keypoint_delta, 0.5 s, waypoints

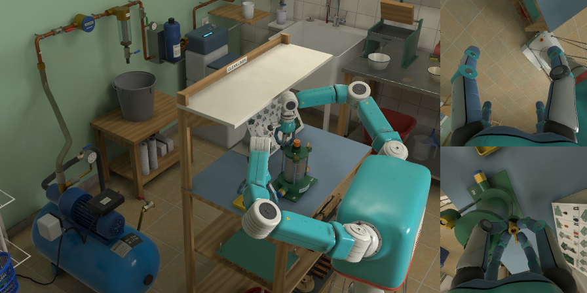R 287 1272 1971, -3 100 2, 25 -1 97, 19, tips 0 -16 123, 16 0 123, 0 16 123, -15 0 124. L 133 1174 1463, 0 100 0, 47 0 88, 126, tips 0 73 123, 73 0 123, 0 -73 123, -73 0 123. Base. Camera 1486, 0 55 84, 100 0 0

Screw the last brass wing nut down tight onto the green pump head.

R500498500477499529524502470t500501500i500500500m500500500r500500500 L501500500500500500500500500 B500500500
